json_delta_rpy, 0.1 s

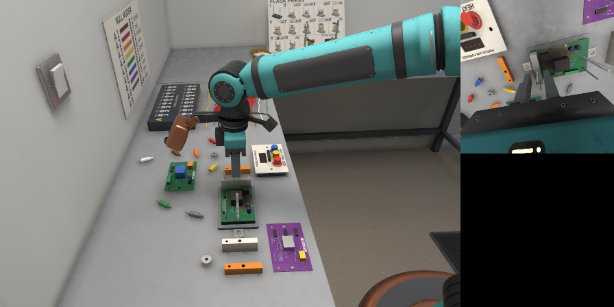R 659 -43 881, 0 0 -100, -37 93 0, 25. Base. Camera 422 576 1372, 31 -77 -56, -94 -35 -4

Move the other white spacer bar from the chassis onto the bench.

{"arm": {"position": {"x": 0.3, "y": 0.1, "z": -5.2}}}
